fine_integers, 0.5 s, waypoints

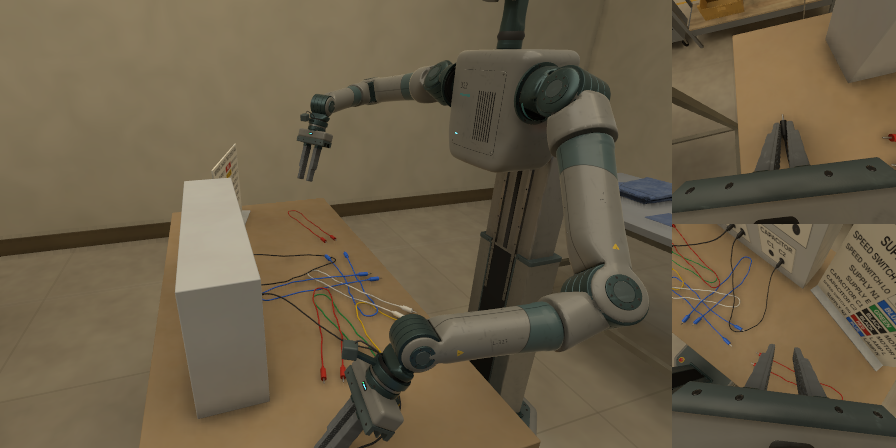R 494 -419 245, 31 18 -93, 50 -87 0, 34. L 691 459 17, 57 -5 -82, -10 -100 0, 12. Base. Camera 826 902 646, -30 -87 -40, -95 32 1
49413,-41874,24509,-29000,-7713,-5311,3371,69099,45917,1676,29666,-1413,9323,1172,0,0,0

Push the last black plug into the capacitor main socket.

49448,-41856,24509,-29003,-7713,-5308,3371,66440,44553,11971,29725,-1041,9377,0,4,17,2
